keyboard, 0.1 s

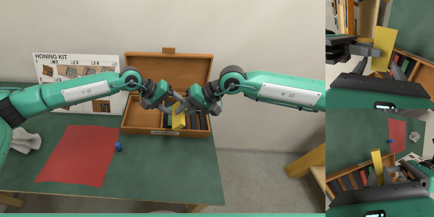R 69 440 365, -65 76 2, -76 -65 4, 20. L 53 444 398, 77 64 -4, -64 77 3, 72. Base. Head 0 48. Camera 1435, 0 75 66, 100 0 0

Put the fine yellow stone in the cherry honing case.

R> x10 L> a6 r5 w1
